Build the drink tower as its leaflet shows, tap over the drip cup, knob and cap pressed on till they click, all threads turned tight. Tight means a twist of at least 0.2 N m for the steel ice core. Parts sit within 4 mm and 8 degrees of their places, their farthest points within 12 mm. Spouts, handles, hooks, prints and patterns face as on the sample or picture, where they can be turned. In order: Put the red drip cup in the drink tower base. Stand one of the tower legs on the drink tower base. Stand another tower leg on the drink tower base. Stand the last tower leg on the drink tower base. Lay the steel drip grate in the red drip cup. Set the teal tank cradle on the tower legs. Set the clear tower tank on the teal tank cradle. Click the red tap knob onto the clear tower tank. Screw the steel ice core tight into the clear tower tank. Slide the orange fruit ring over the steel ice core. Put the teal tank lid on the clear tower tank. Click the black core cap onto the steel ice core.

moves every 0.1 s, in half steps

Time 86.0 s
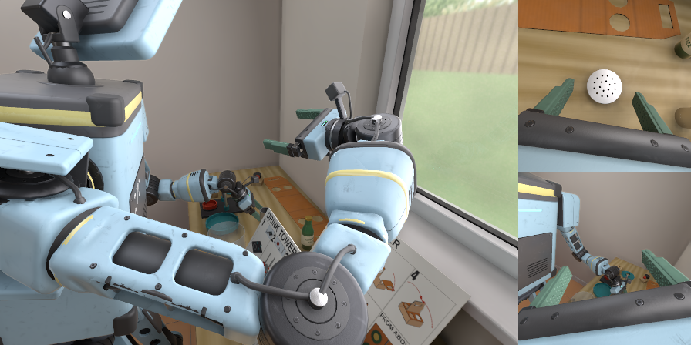C524 R508537395431507572564459565110e508560294 L499655483564577507511500401092e387616472

L529534500
L520524500
L511516500
hold
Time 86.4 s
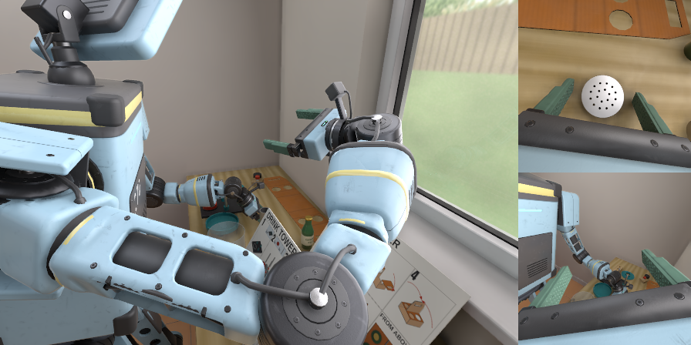C524 R508537395431507572564459565110e508560294 L503660484564577507511500401092e392617470

hold
L500502500500500500460
L500502500500500500460
L499500498500502500460
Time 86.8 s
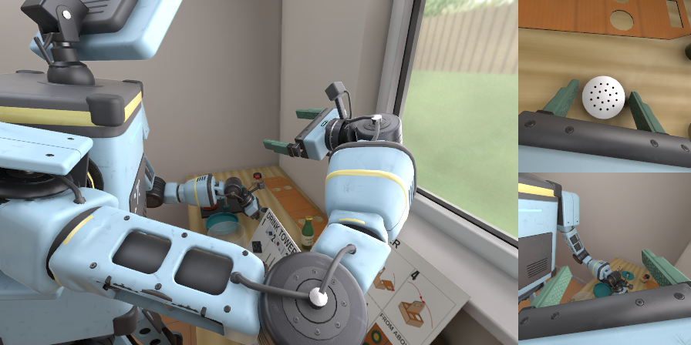C524 R508537395431507572564459565110e508560294 L503660484564577508511501401071e392617470

L499500498500502500460
L500500500500500500490
L501500502500500500490
L500500500500500500490
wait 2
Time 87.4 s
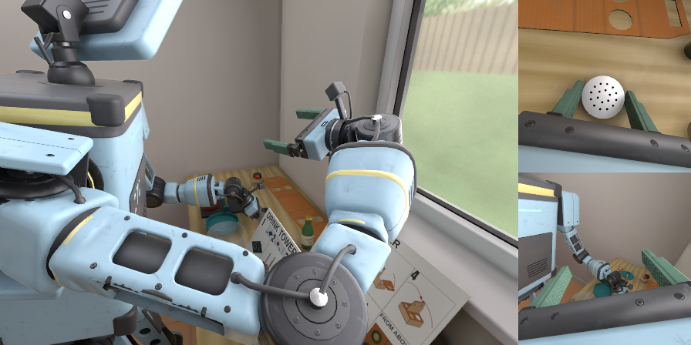C524 R508537395431506572564459565110e508560294 L503660483564577507510501401064e392617470

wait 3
L500492500
L498480501
L495462502
L488446503500498500500
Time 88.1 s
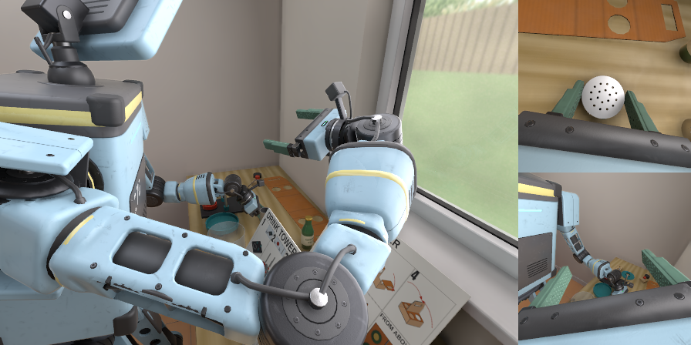C524 R508537395431506572564459565110e508560294 L503656484564577507510501401064e391617472

L472430506498496501500
L457424511498496501500
L442420513500496500500
L432418515500494500500
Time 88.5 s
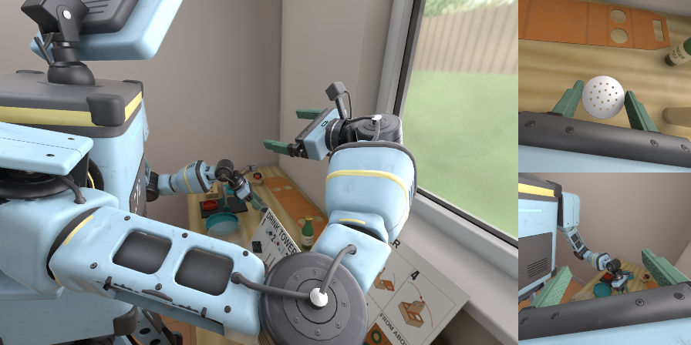C524 R508537395431506572564459565110e508560294 L494640486564577509513500401064e384613476

L429418517500494500500e445478520
L427422517500494500500
L422438522500494500500
L414458527501494502500
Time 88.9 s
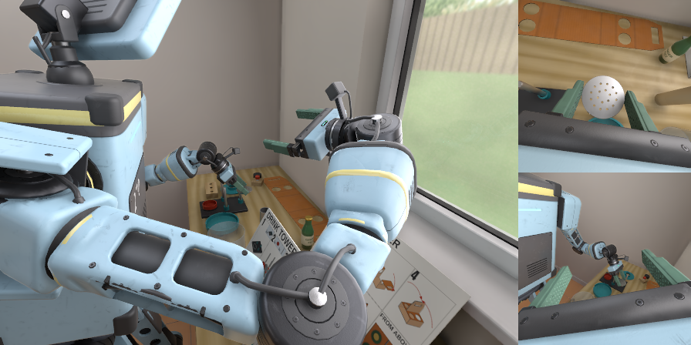C524 R508537395431506572564459565110e508560294 L478624489563577512518500402064e371608481

L405478533500494500500
L401494538500494500500
L397502539500494500500
L399508538e406472446
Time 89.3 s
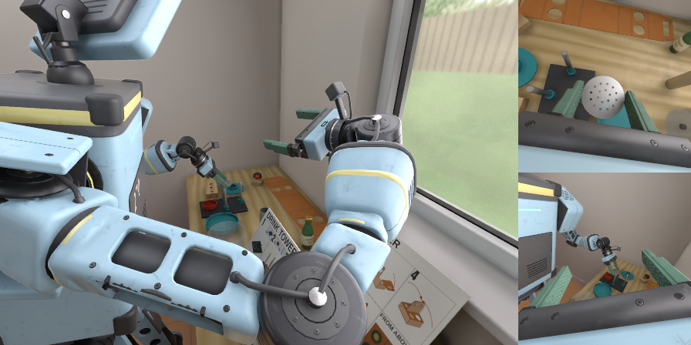C524 R508537395431506572564459565110e508560294 L457621497563577514522500402064e350601476

L404522536500496500500
L412538533500494500500
L419558530501494502500
L430572525501494502500
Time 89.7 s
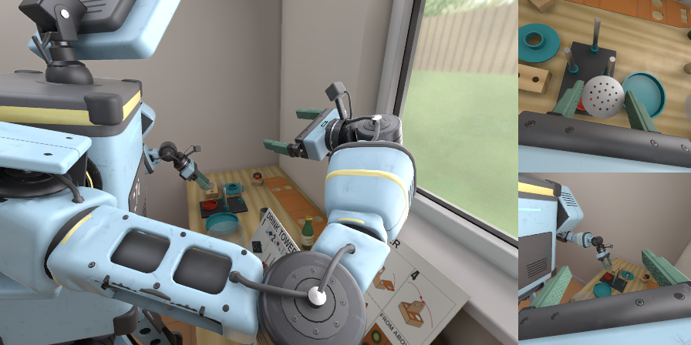C524 R508537395431506572564459565110e507560294 L437628504562577516525500403064e334596462

L437576521
L446570517500496500500
L460552513
L476532506500498500500
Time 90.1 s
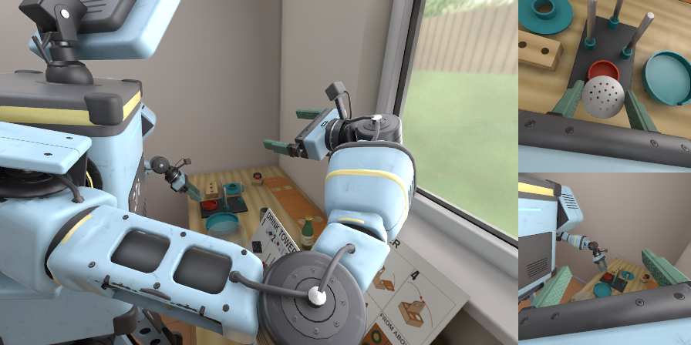C524 R508537395431506572564459565110e507560294 L426643508562577518528500404064e329594454

L488514503
hold
L500500500
hold
L503500501
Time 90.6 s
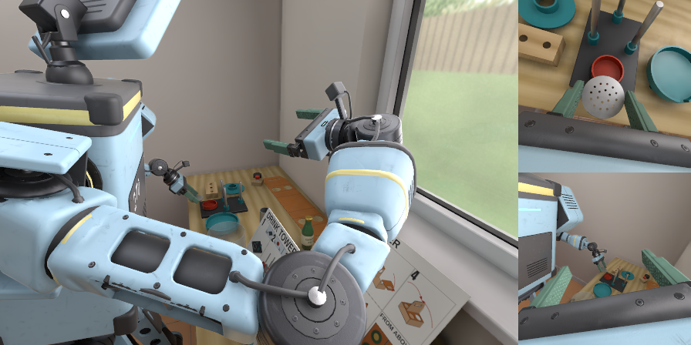C524 R508537395431506572564459565110e507560294 L424645508561577518528500404064e328594453

L514504502
L528510505
L547516512
L561520514
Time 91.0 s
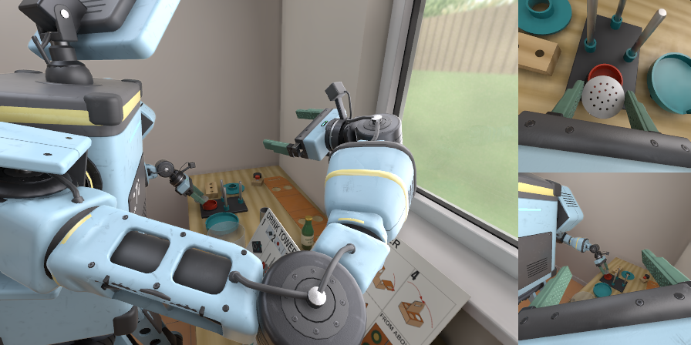C524 R508537395431506572564459565110e507560294 L432647510561577518528500404064e333598456

L553518511
L536512508
L517504503
hold
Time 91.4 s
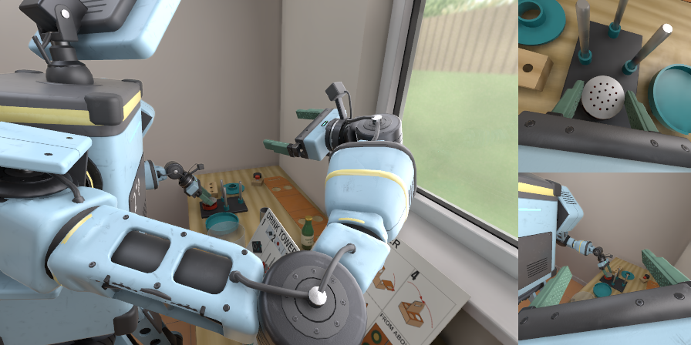C524 R508537395431506572564459565110e507560294 L439650511561577518528500404064e340603460

hold
hold
L500502500
L500508500
L500510500
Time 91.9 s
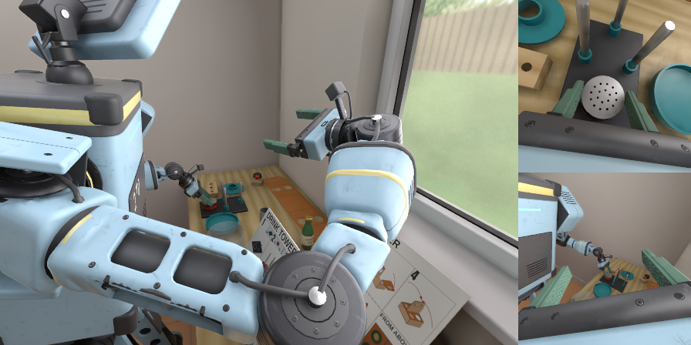C524 R508537395431506572564459565110e507560294 L438651511561577518528500404064e340603460

L499510498
L499512498502500499500
L498512501
L497516499
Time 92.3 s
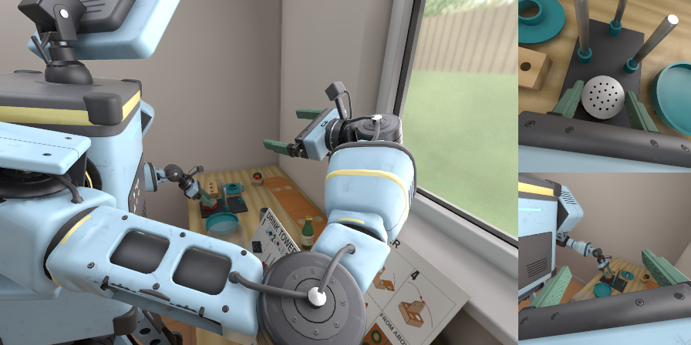C524 R508537395431506572564459565110e507560294 L438652512562576520528502404064e340603459

L501500502500500500500
L500500500496500502500
hold
hold
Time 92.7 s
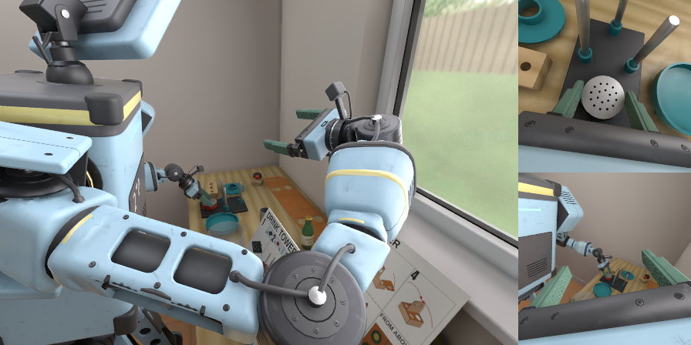C524 R508537395431506572564459565110e507560294 L438652512562576519528501404064e340603459

hold
hold
L500502500500500500527
L499502498498500501500
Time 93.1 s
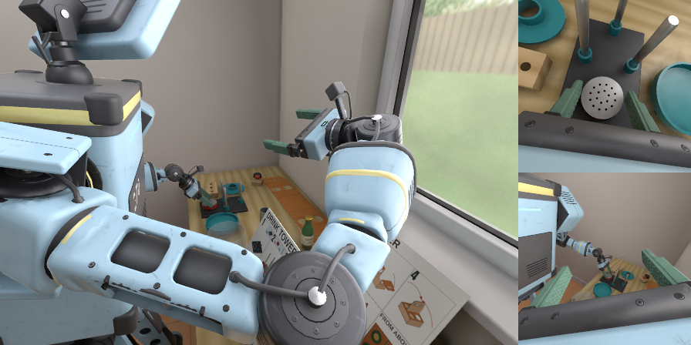C524 R508537395431506572564459565110e507560294 L438652511562576519528501404074e340603459

hold
hold
hold
hold
L496494500
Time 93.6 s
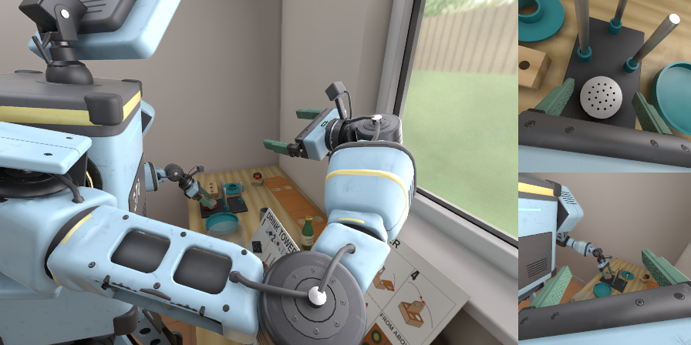C524 R508537395431506572564459565110e507560294 L438652511562577519528501404091e340603459

L488486497
L477474493
L471462489
L472458482
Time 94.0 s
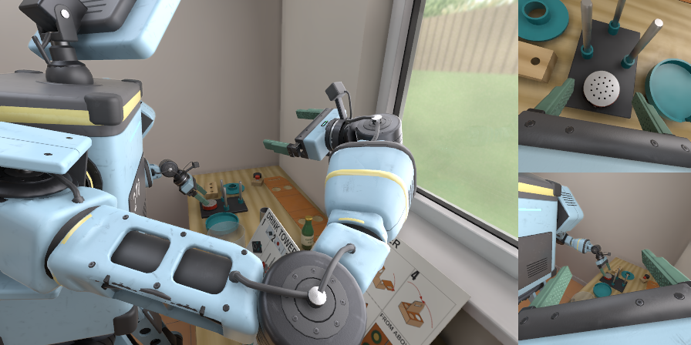C524 R508537395431506572564459565110e507560294 L433645509561577519528501404091e336600458

L481460471498500501500
L504470455497500503500
L528480439498500505460
L542490433499500507460
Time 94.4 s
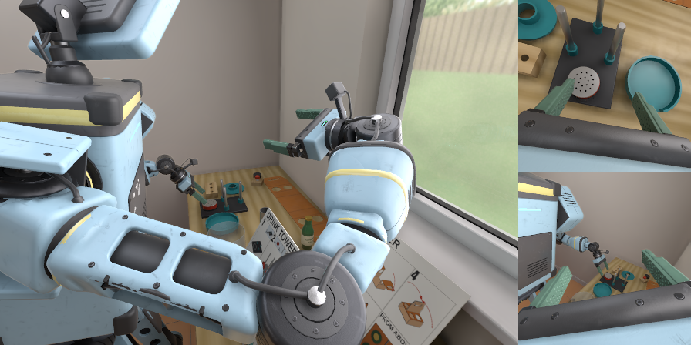C524 R508537395431506572564459565110e507560294 L436640499559579518528500404084e334599454

L545496438498500505460
L536498453497500503460
L522500471497500503469
L510500487
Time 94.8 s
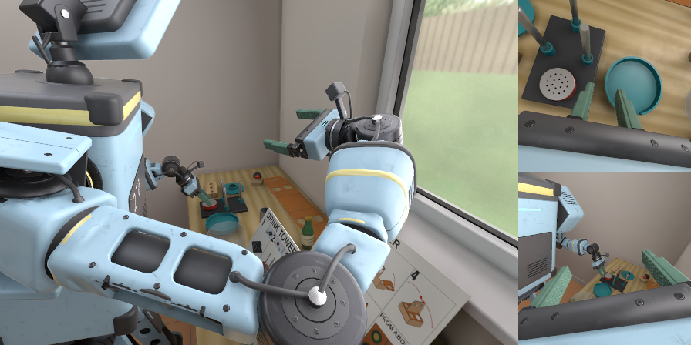C524 R508537395431506572564459565110e507560294 L442639490557581517528500404031e340605452

L503500497
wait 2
L503506501
L507514501
L514522502500502500500
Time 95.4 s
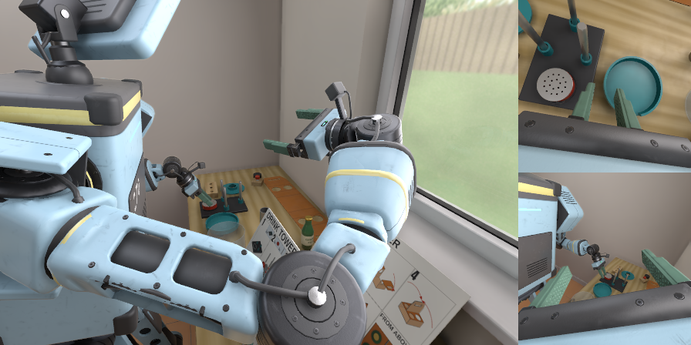C524 R508537395431506572564459565110e507560294 L443641490557581516528500404031e341606452

L521532504
L528542505
L533548505
L529544507
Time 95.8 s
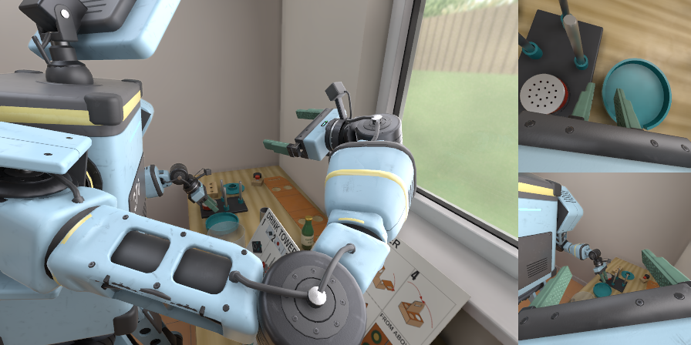C524 R508537395431506572564459565110e507560294 L449649491557581516527500404031e346610453

L524536505
L516526502
L510516502
hold
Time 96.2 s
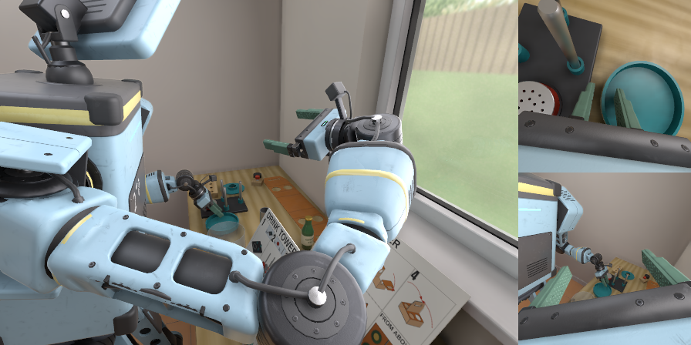C524 R508537395431506572564459565110e507560294 L452655492557581516528500404031e350612453

hold
L500500500500500500469
hold
hold
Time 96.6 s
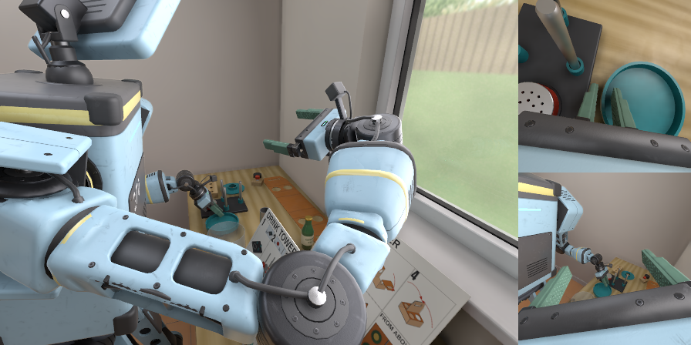C524 R508537395431506572564459565110e507560294 L453656492557581516527500404015e350613453

hold
hold
hold
hold
hold
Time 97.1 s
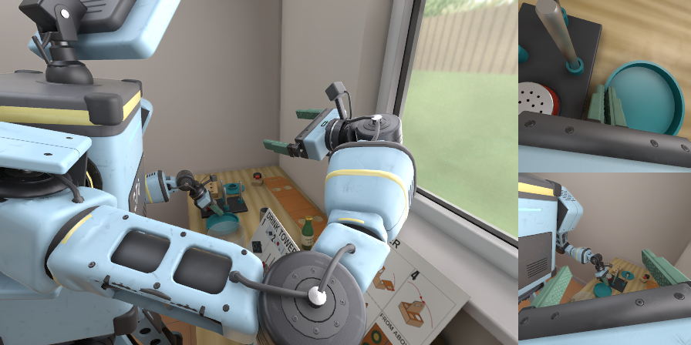C524 R508537395431506572564459565110e507560294 L453656492557581515527499404005e350612453

L500494500
L500486500
L503472501
L505456502
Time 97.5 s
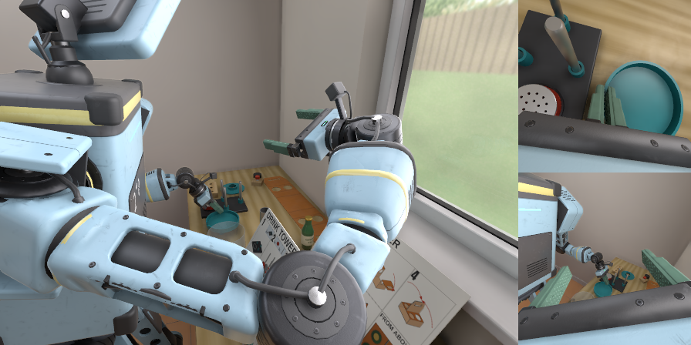C524 R508537395431506572564459565110e507560294 L453651492557581516528500404005e350612454

L512436503
L519422504
L530412509
L537408510
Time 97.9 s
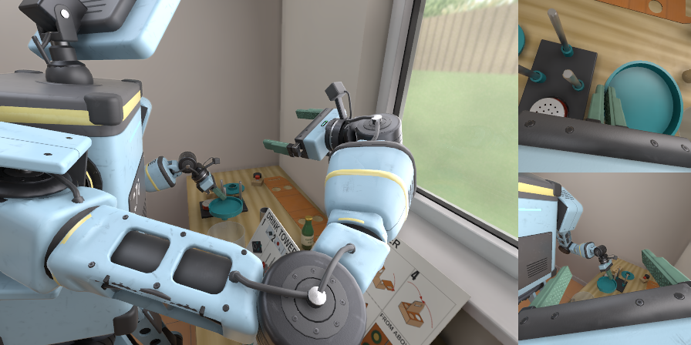C524 R508537395431506572564459565110e507560294 L458634493557581516527500404005e355612461

L543402514
L543402514
L543400514
L542408512
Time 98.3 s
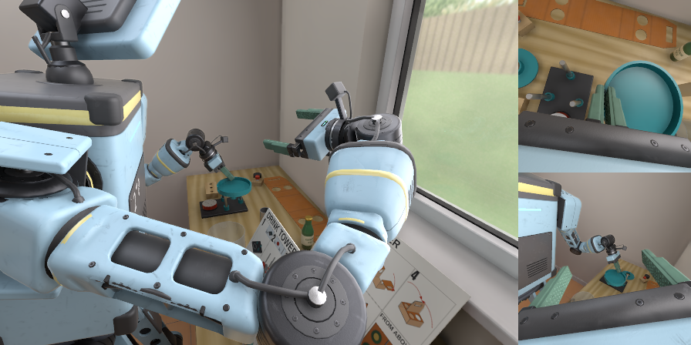C524 R508537395431506572564459565110e507560294 L467613496556581516528500404005e370611476

L537420510
L529438507e548470553
L518458505e524468544
L511474504e509474531
